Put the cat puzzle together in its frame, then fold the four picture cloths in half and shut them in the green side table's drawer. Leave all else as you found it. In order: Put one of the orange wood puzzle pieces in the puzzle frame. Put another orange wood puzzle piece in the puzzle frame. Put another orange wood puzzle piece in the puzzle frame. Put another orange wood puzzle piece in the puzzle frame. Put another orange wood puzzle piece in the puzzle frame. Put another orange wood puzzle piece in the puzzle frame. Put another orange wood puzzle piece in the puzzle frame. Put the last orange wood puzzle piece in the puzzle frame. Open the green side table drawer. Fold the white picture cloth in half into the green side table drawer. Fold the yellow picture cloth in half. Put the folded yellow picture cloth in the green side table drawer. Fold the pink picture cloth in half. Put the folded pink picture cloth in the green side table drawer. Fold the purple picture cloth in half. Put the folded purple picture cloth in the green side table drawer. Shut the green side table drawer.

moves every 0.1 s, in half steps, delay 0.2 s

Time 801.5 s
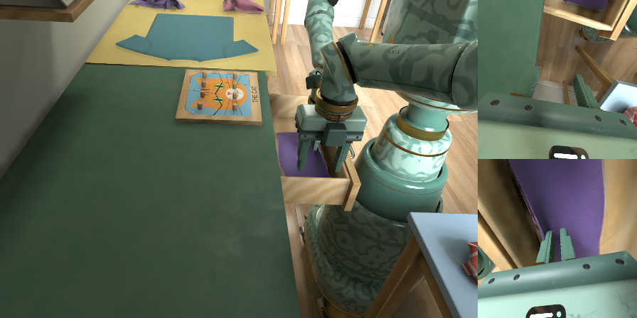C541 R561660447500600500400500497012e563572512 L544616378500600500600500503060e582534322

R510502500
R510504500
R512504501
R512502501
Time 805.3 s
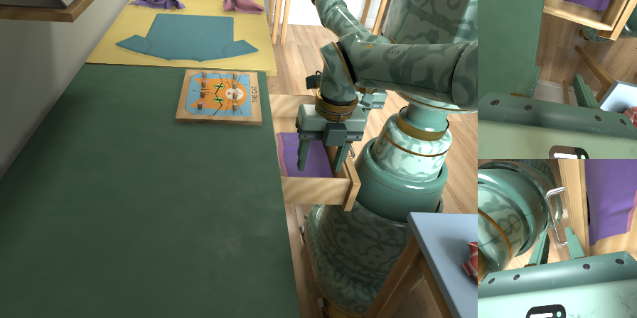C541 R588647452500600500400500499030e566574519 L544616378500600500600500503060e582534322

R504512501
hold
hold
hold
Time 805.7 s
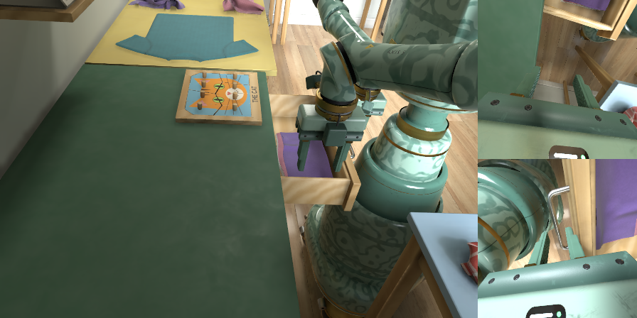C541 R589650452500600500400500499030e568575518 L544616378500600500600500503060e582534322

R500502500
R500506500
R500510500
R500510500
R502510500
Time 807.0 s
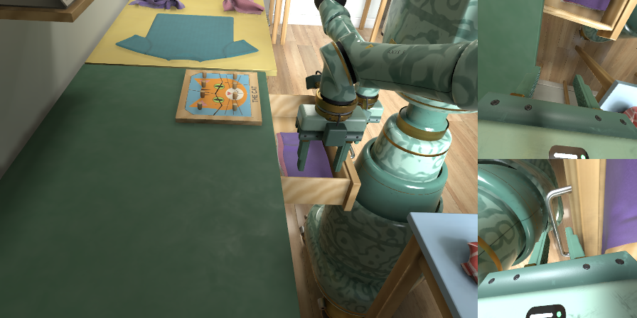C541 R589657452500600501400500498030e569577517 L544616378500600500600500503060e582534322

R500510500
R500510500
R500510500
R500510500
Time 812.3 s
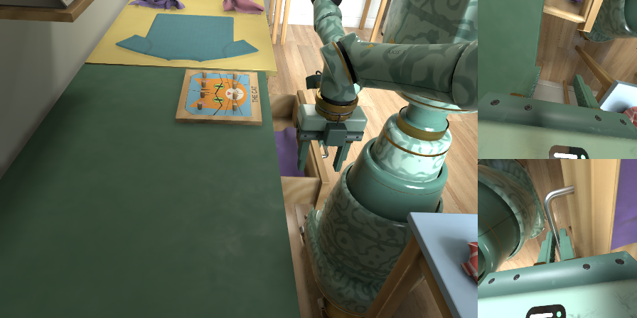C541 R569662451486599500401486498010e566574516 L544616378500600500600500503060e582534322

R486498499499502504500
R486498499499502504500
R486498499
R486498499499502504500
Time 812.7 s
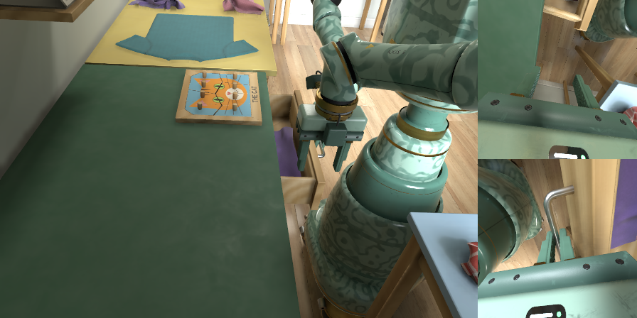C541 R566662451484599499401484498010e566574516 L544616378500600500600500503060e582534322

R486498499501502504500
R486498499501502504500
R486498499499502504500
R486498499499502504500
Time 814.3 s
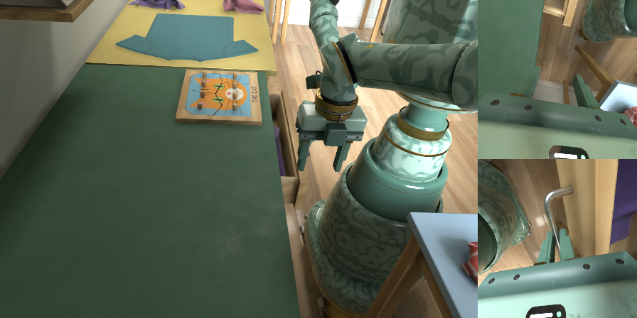C541 R555661451474596499404474498010e564573515 L544616378499600500600500503060e582534322

R488498499499502504500e497498497
R486498499499502504500
R485498501499502504500
R486498499501502504500
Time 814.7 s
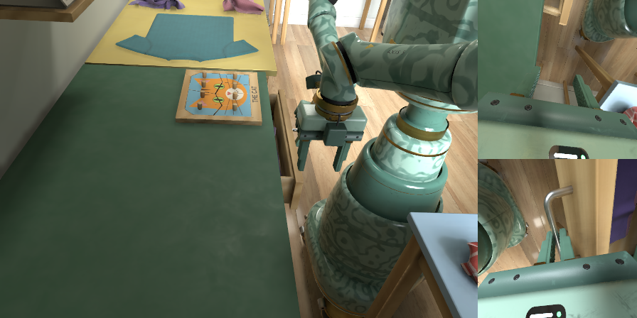C541 R553661451472596499404472498010e563572514 L544616378499600500600501503060e582534322

R486498499501502504500
R488498499499502504500
R488498499499502504500
R485498501499502504500
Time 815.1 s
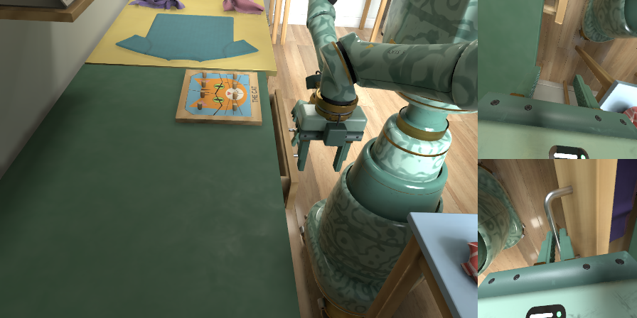C541 R550661451469595499405469498010e563572514 L544616378500600500600500503060e582534322

R485498501499502504500
R486498499
R488498499500502502500
R488498499499502504500
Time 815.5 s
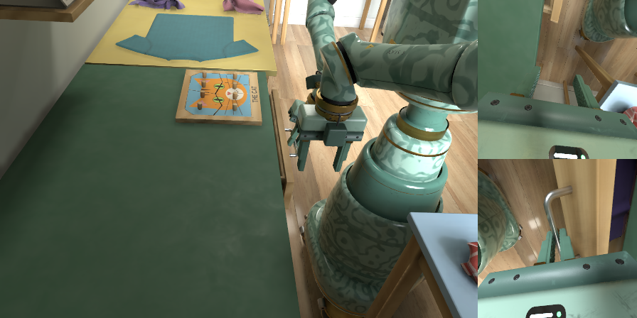C541 R547661451467594499406467498010e562572514 L544616378500600500600500503060e582534322

R488498499
R488498499
R488498499
R488498499
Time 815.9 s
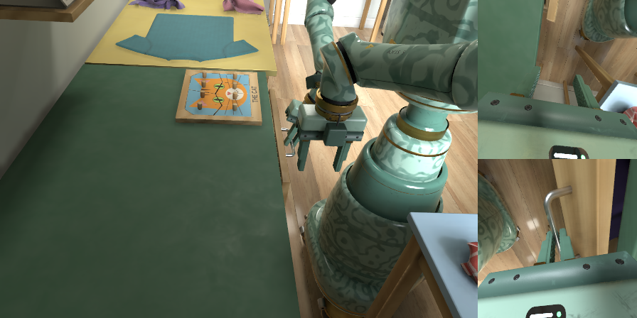C541 R545661451466594498406466499010e562572514 L544616378500600500600500503060e582534322

R488498499
R488498499
R486498499
R486498499
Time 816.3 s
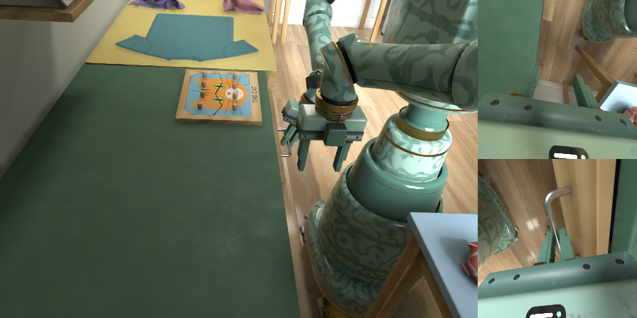C541 R542661451466594498406466499010e561571513 L544616378499600500600500503060e582534322

R488498499
R490498500
R488498499
R488498499
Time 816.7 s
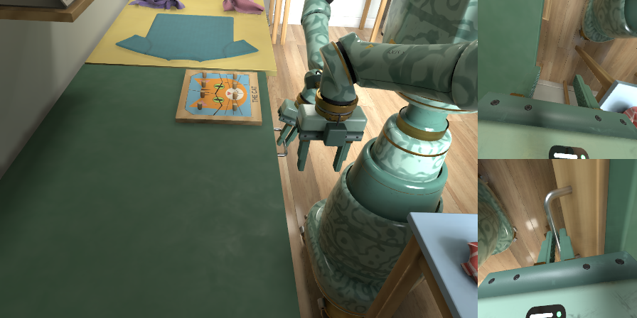C541 R540661451466594499406466499010e560570513 L544616378500600500600500503060e582534322

R488498499
R488498499
R488498499
R488498499
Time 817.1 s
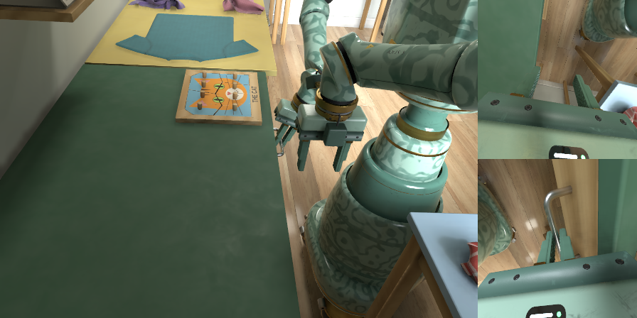C541 R537661451466594499406466498010e560570512 L544616378500600500600500503060e582534322

R488498499
R484498500
hold
R498500500500500502500
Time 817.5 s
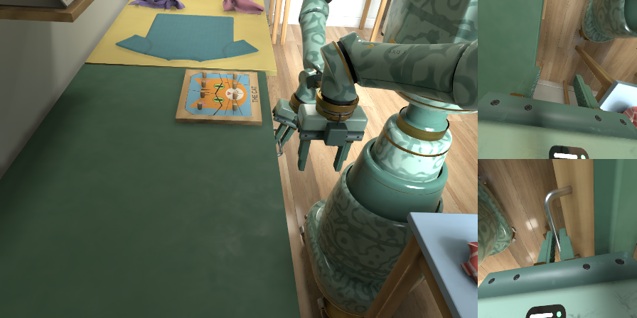C541 R537661451467594499406467498010e560570512 L545616378499600500600501503060e582534322

hold
hold
R498500500500502500500
hold
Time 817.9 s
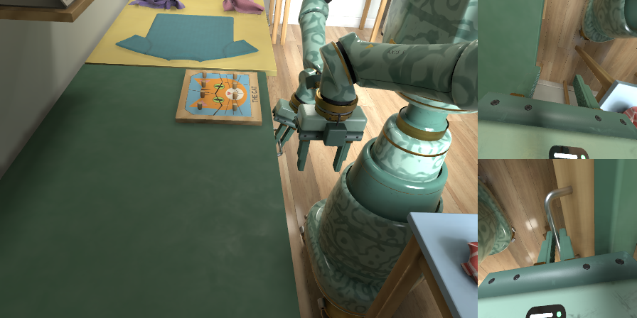C541 R537661451467594498406466498010e560570512 L544616378499600500600501503060e582534322

hold
R500500500500500500500
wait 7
R500500500500500500518
hold
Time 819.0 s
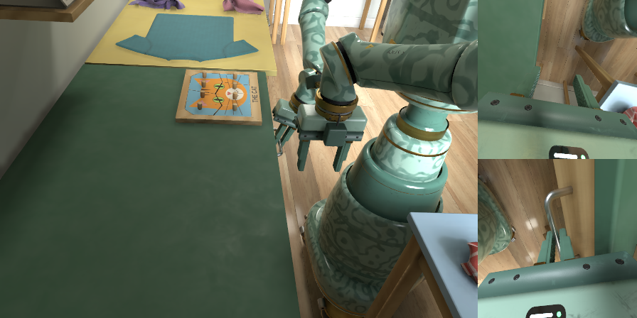C541 R537661451467594499406467497010e560570512 L544616378500600500600500503060e582534322

hold
hold
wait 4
R504488501500502502500 L500500500500500500505
R508474502500504502500 L500500500500500500507
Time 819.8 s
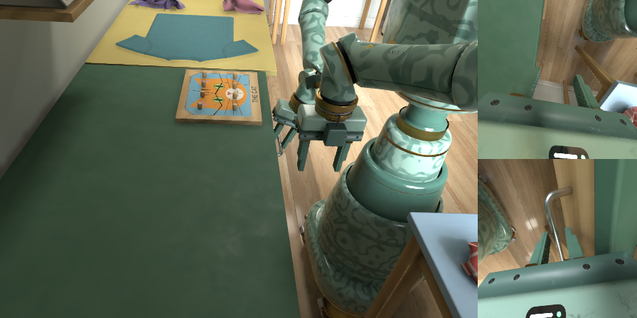C541 R537662451467594499406467497028e560570512 L544616378500600500600500503060e582534322

R512464501
R516456500500500500504 L502498500500500500504
R518452502
R520454504500500500509 L500498500500500500505
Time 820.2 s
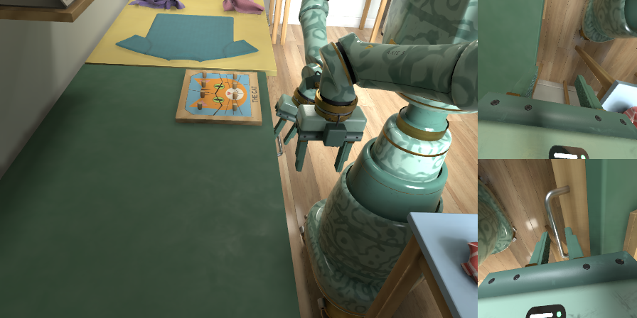C541 R540654451466594499406466499032e559568516 L544616378500600500600500503071e582534322

R520458513501500494500
R520460523500502490513e487478530 L500500500500500500504
R520462529501502488500
R520464531501500486512 L502500500500500500505
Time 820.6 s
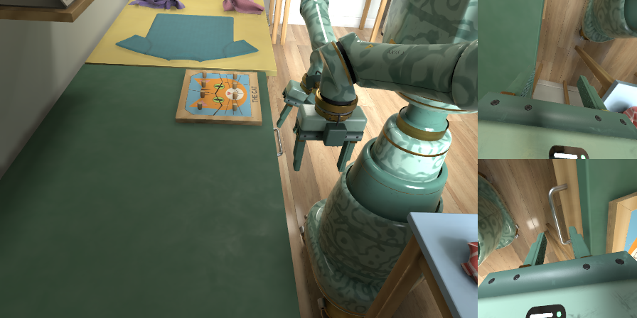C541 R543645453469595499405469499053e557565522 L544616378500600501600500503080e582534322

R520462529501500486500 L502498500
R522462529501500486509 L500498500500500500505
R519466533501500488500
R519472537502500490508 L500500502500500500504
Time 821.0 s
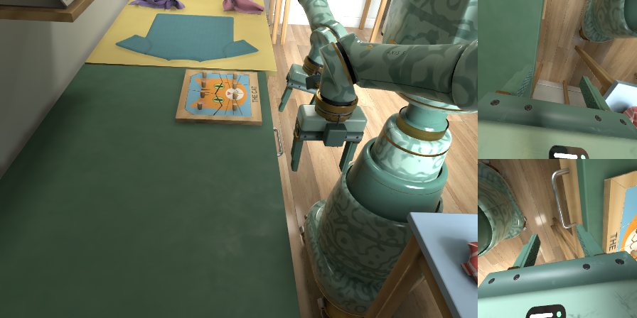C541 R548636460479598499402479500075e555560530 L544616378500600501600500503090e582534322

R520476541502500490500
R519478543500500490508 L502498500500500500505
R519480543500502490500
R521480544500502492507 L500500500500500502504
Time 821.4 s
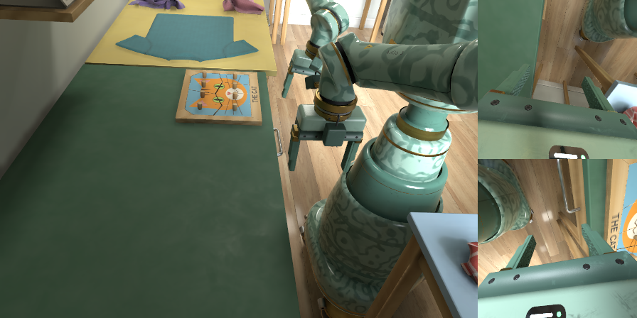C541 R552630468486599500401486499091e556555539 L544616378500600501600500503099e582534322

R519478545500500492500 L500500500
R519478545502500490508 L502498500500500500505
R519478543502500490500
R520480541500500492504
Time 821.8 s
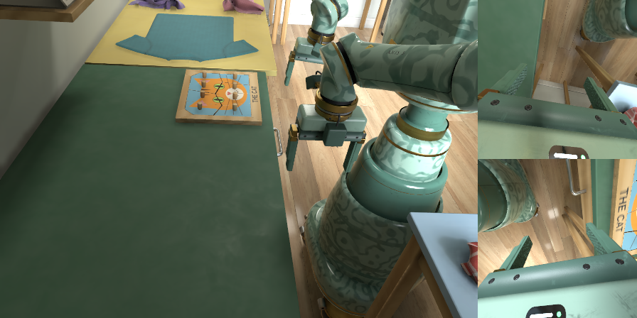C541 R556626478492600500400492500106e559550549 L544616378499600500600501503108e582534322

R515484534499500494500
R511488525501500494500
R506494511
hold
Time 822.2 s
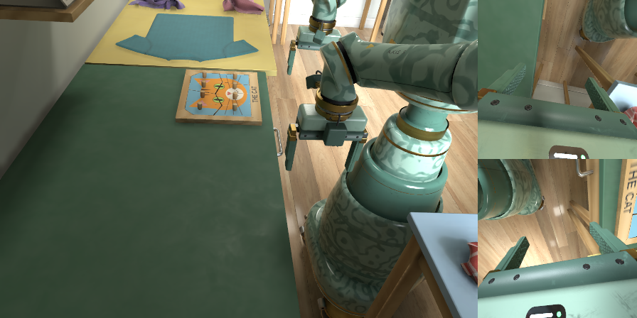C541 R560621487499600500400499500110e562546556 L544616378499600500600501503108e582534322

hold
hold
hold
hold
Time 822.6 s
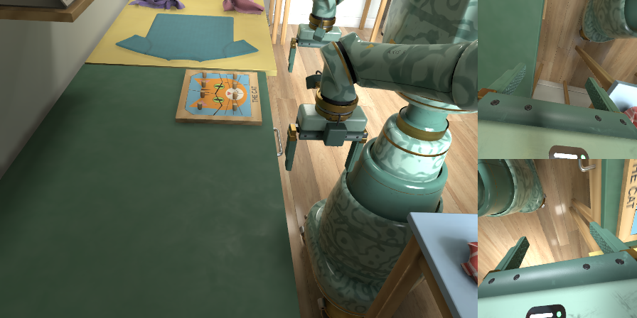C541 R560621487499600500400499500110e563545556 L544616378499600500600501503108e582534322

hold
hold
hold
hold
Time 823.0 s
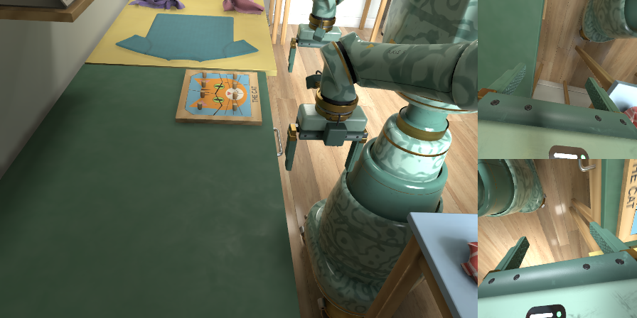C541 R560621487499600500400499500110e562545556 L544616378499600500600501503108e582534322

hold
hold
hold
hold
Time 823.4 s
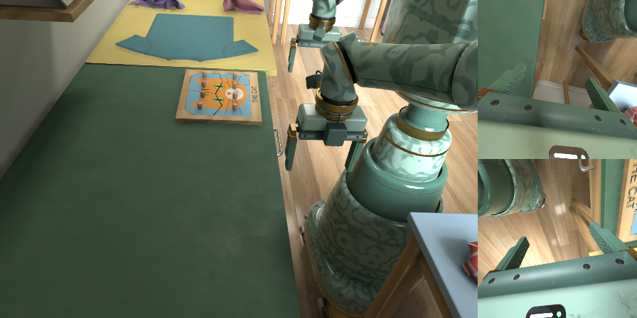C541 R560621487499600500400499500110e562545556 L544616378499600500600501503108e582534322

done
